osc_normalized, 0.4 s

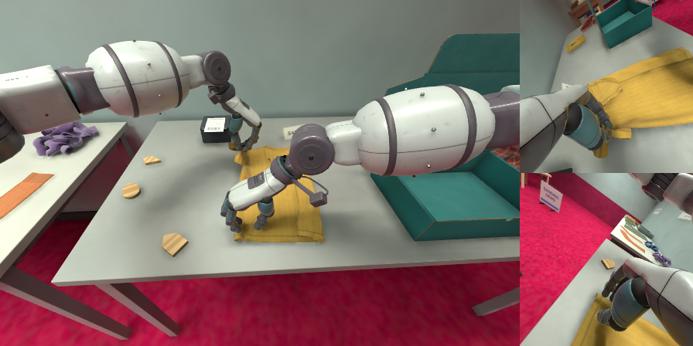R 545 -4 46, 0 7 -100, 4 100 6, 28, tips 21 34 154, 30 83 155, 6 83 155. L 824 4 94, -4 22 -98, -18 96 22, 0, tips 22 -53 151, 29 -69 154, 6 -66 152. Base. Head -5 42. Camera 248 -7 489, 74 -7 -67, -9 -100 0

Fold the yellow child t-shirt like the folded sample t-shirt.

[0.000, 0.010, -0.044, -0.053, -0.006, -0.001, 0.37, 0.000, 0.000, 0.000, 0.000, 0.000, 0.000, 0.000, 0.000, 0.000, 0.000, 0.000, 0.000, 0.000, 0.000, 0.000, 1.00, 0.000, 0.000, 0.000, 0.000, 0.000, 0.000, 0.000, 0.000, 0.000, 0.000, 0.000, 0.000, 0.000, 0.000]
